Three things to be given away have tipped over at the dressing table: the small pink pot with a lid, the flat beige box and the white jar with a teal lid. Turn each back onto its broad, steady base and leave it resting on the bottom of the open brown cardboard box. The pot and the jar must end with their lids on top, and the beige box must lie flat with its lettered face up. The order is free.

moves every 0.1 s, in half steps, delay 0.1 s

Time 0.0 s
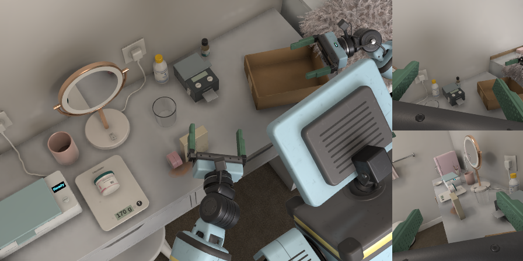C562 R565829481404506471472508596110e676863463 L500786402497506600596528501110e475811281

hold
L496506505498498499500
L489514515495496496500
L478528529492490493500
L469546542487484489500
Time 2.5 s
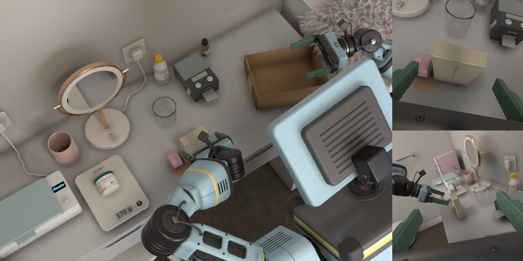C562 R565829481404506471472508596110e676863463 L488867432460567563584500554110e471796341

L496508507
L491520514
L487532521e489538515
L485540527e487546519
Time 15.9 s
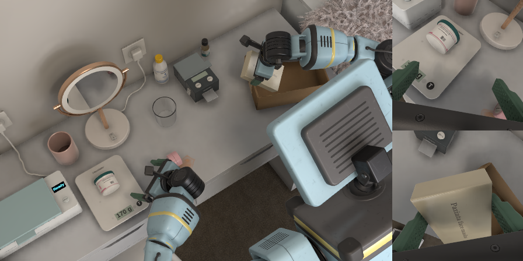C562 R536846486484595528524476594088e621807464 L445869403434566534546500589110e463816311

R555526545489480471500
R553532543489482469500
R550540540487482468500
R546544538487482468500
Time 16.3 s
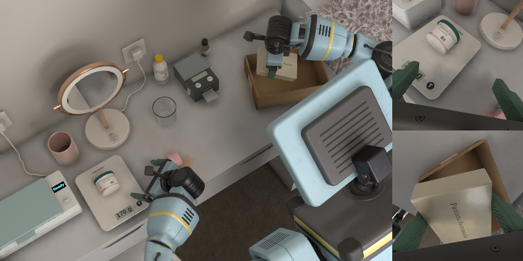C562 R548853496503598517505483598088e620809465 L445869403434566534546500589110e463816311

R546546538487482468500
R546548538489482469500
R543544535490482472500
R538538532491484476500
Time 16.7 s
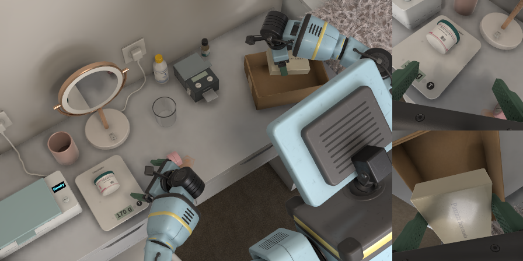C562 R559864505524597509488493599088e614815463 L445869403434566534546500589110e463816311

R528528524492488480500
R518518514496492488500
R508506507500496494500
hold
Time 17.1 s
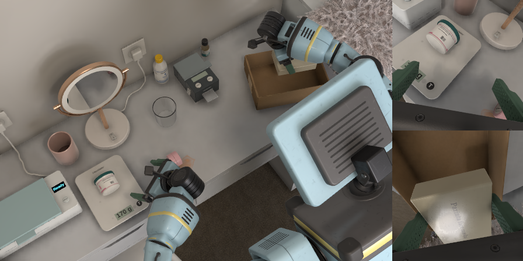C562 R564869509534594507480500598088e608820460 L444869403434566534546500589110e463816311

hold
hold
R502514494
R504534489
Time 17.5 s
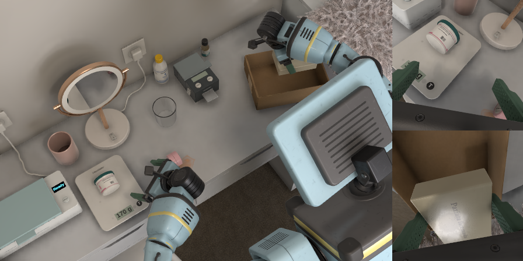C562 R564870509535593508480500598088e607820460 L444869403434566534546500589110e463816311

R509556490
R515572494
R518580497
R516576501
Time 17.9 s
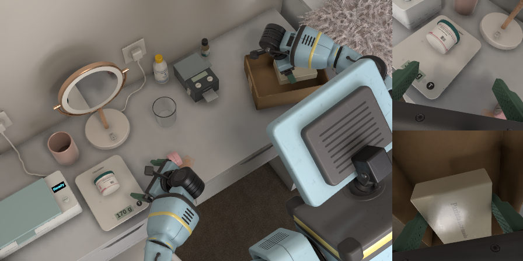C562 R567883507535593507480500598088e613825464 L444869403434566534546500589110e463816311

R511558504
R508542503
R506526500
R504516501
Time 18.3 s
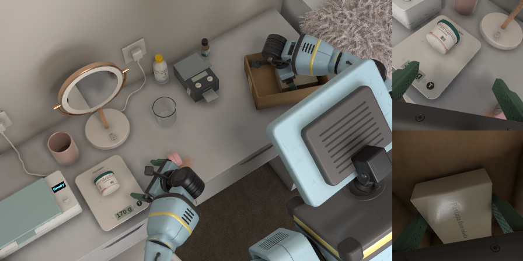C562 R569895508535593507480500598088e615832465 L444869403434566534546500589110e463816311

hold
R500502500
R500502500500500500500
hold
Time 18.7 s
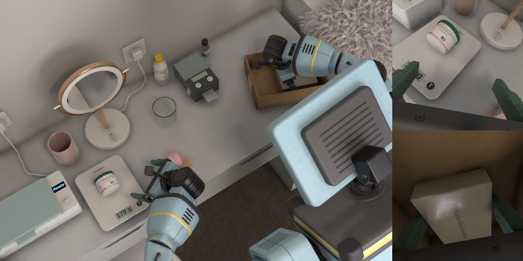C562 R569896508535593507480500598088e616833465 L445869403434566534546500589110e463816311

R500502500501500498513
hold
hold
R500500500500500500500
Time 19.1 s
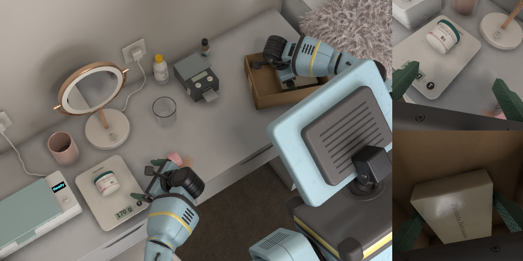C562 R569897508535593507480500598101e615833465 L444869403434566534546500589110e463816311

hold
R498490499
R496474499
R491448497
R485426495
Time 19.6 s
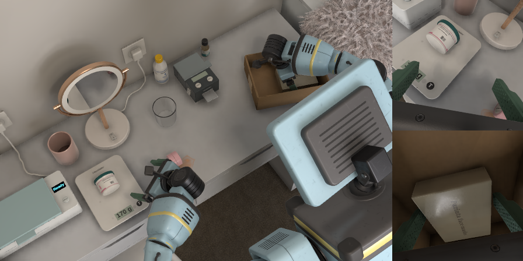C562 R569895508535593507480500598101e615832465 L445869403434566534546500589110e463816311

R481412494
R480410496
R484430499
R490454499
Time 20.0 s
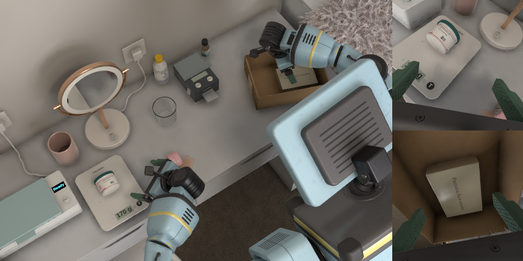C562 R566878507535593507479500598101e612823463 L445869403434566534546500589110e463816311

R496478499
hold
hold
hold
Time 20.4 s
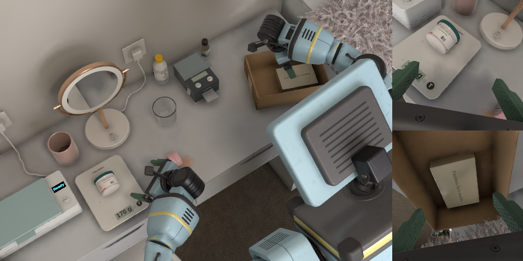C562 R564870507535593507479500598101e610820462 L445869403434566534546500589110e463816311

hold
R499498502 L500498500
hold
Re500498500 L500498500e500508500
Re503504503 Le499516497
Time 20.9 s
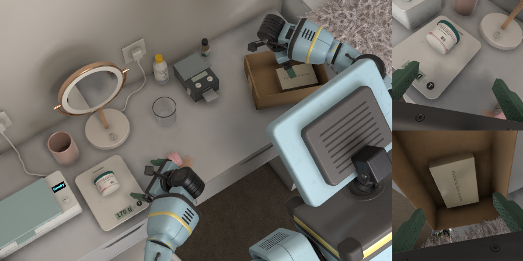C562 R564870507535593507480500598101e609820461 L444869403434566534546500589110e463816311

R500498500e503510505 Le499520496
Re503510505 L499498502e499522496
Re503514505 Le499526496
Re503516505 L500496500e499528496
